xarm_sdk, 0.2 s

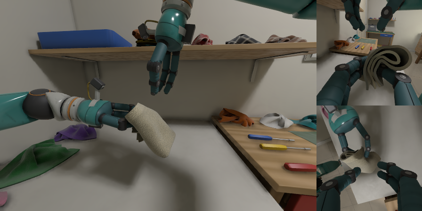R 462 15 1051, 1 21 -98, 94 -35 -7, 35, tips 0 -27 146, 12 26 146, -12 25 147. L 453 59 971, 10 -98 -18, -100 -10 1, 6, tips 0 16 146, 12 -7 148, -12 -6 148. Base. Head 3 17. Camera 201 5 1085, 95 5 -30, 5 -100 0
right.set_servo_cartesian([462.2, 14.9, 1051.0, -176.2, -11.4, 68.9])
right.set_gripper_position(237)
right.move_thumb(0.0, -26.8, 145.6)
right.move_index(11.5, 25.5, 146.5)
right.move_middle(-11.5, 25.3, 146.7)
left.set_servo_cartesian([452.7, 58.8, 970.5, 178.0, -79.8, -82.3])
left.set_gripper_position(39)
left.move_thumb(0.0, 16.2, 146.2)
left.move_index(11.5, -6.8, 147.8)
left.move_middle(-11.5, -6.5, 147.6)
base.move(0.0, 0.0, 0.0)
head.move(3.0, 17.2)

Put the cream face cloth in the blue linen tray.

right.set_gripper_position(238)
right.move_thumb(0.0, -26.6, 145.6)
right.move_index(11.5, 25.9, 146.3)
right.move_middle(-11.5, 26.1, 146.3)
left.set_servo_cartesian([452.7, 58.7, 970.6, 177.9, -79.8, -82.2])
left.set_gripper_position(0)
left.move_thumb(0.0, 1.9, 140.7)
left.move_index(11.5, 4.7, 142.4)
left.move_middle(-11.5, 4.9, 142.2)
head.move(3.1, 17.3)
